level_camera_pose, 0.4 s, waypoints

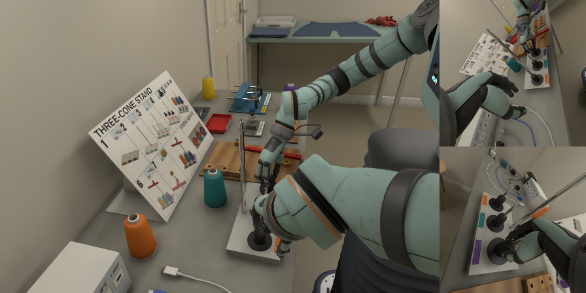R 101 511 598, 1 100 -3, -78 -1 -63, 18, tips 12 23 105, 20 55 106, 5 54 105. L 58 386 302, 1 100 0, 41 0 -91, 32, tips 13 -17 105, 20 -62 106, 5 -62 105. Base. Camera 587, -4 55 83, 100 7 0
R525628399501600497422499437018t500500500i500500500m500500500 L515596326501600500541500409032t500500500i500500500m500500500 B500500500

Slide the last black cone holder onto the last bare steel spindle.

R525633399500600498422499437004t502511498i498491498m500496498 L515596325501600500540500409033t501501500m500499500
